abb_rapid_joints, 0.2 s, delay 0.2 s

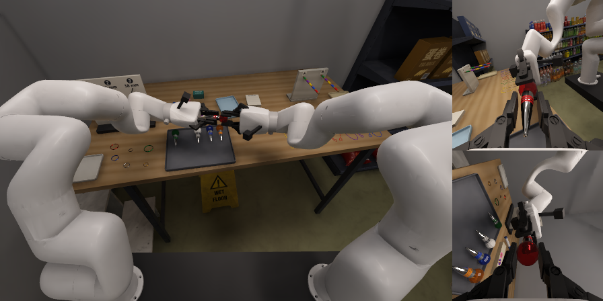R joints 28 11 -17 124 106 75 141, 548 -11 179, 17 98 -4, 11 2 99, 33. L joints 3 25 0 105 86 95 -142, 559 52 176, -16 -99 -1, -97 16 -19, 30. Camera -23 0 644, 66 0 -75, -1 -100 0
T_ROB_R: MoveAbsJ [28.3,10.6,-16.7,124.0,105.8,75.2,140.8], vmax, fine, tool0;
T_ROB_R: g_MoveTo 32.9;
T_ROB_L: MoveAbsJ [3.3,25.2,-0.3,105.3,85.7,94.8,-141.5], vmax, fine, tool0;
T_ROB_L: g_MoveTo 30.4;

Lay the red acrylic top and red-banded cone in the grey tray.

T_ROB_R: MoveAbsJ [28.2,10.7,-16.7,124.0,105.9,75.2,140.7], vmax, fine, tool0;
T_ROB_R: g_MoveTo 0.4;
T_ROB_L: MoveAbsJ [12.6,7.7,-2.0,111.5,68.5,66.7,-132.8], vmax, fine, tool0;
